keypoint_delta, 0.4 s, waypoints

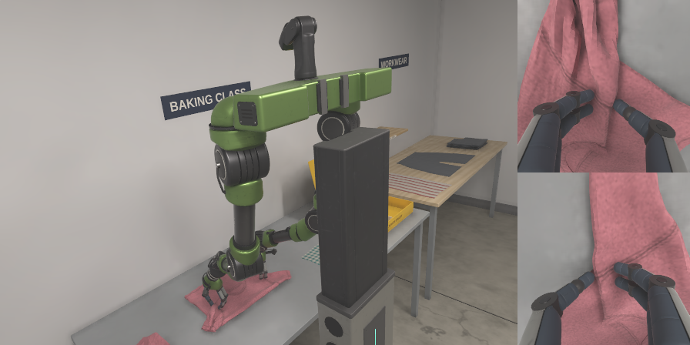R -91 1016 1443, 0 100 0, 22 0 -98, 28, tips 0 -22 145, 12 22 146, -12 23 146. L -295 1016 1253, 0 100 0, -94 0 35, 27, tips 0 22 146, 12 -22 147, -12 -22 147. Base. Camera 1040, -3 32 95, 99 10 0

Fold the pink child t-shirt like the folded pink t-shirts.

R500500500503500487498500512t500508500i500493500m500494500 L500500500514500494486500505t500491500i500507500m500507500 B500500500
